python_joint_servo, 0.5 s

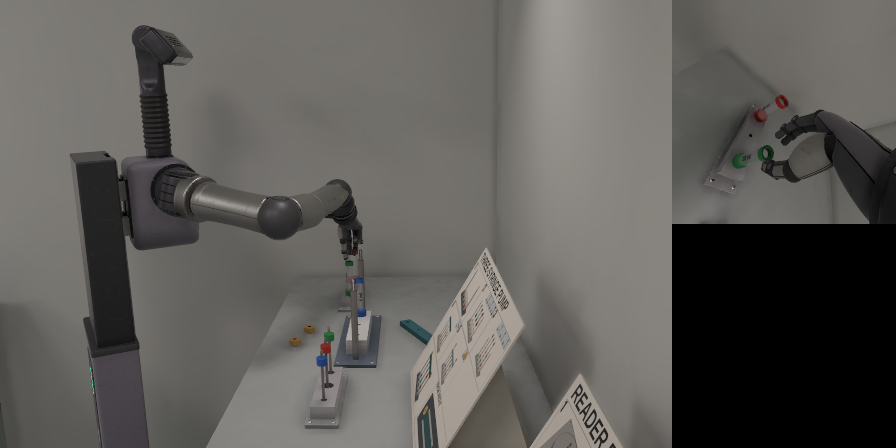R joints 76 64 101 112 -99 -54 3, 494 -124 147, 0 0 -100, 71 71 0, 33, tips 13 17 105, 20 62 105, 6 62 105, -9 34 55. Torso joints 803. Base. Camera -221 -1709 604, 39 90 -21, 91 -40 -4
arm.servo_j([1.321, 1.109, 1.762, 1.955, -1.725, -0.939, 0.061])
arm.gripper.move(0.033)
arm.move_thumb(0.013, 0.017, 0.105)
arm.move_index(0.020, 0.062, 0.105)
arm.move_middle(0.006, 0.062, 0.105)
arm.move_ring(-0.009, 0.034, 0.055)
torso.move(0.803)
base.move(0.000, 0.000, 0.000)

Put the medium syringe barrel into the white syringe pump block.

arm.servo_j([1.290, 1.103, 1.727, 1.942, -1.760, -0.886, 0.059])
arm.move_thumb(0.013, 0.017, 0.104)
arm.move_ring(-0.009, 0.034, 0.054)
